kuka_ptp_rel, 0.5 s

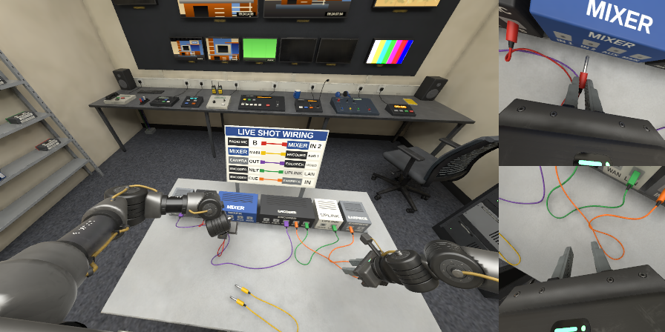R joints 65 70 -110 126 -30 -31 84, 366 -334 130, 29 26 -92, 65 -76 -1, 35. L joints 59 23 -96 96 -63 -50 153, 496 142 67, 37 0 -93, 0 -100 0, 12. Torso joints 917. Base. Camera 133 7 800, 74 7 -67, 9 -100 0

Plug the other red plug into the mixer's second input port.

L: PTP_REL {A1 0.14, A2 -0.35, A3 0.13, A4 -1.71, A5 1.14, A6 0.81, A7 -1.74}
L: GRIP(0.0)
